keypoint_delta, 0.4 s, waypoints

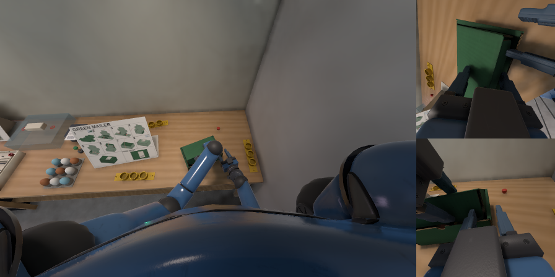R 88 805 391, -40 20 89, 91 0 41, 46. L -6 782 391, -17 91 38, 37 42 -83, 68. Base. Camera 902, 0 85 53, 100 0 0

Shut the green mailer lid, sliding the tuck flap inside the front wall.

R511483476495501499503501503 L496507510525496443522541447 B500500500
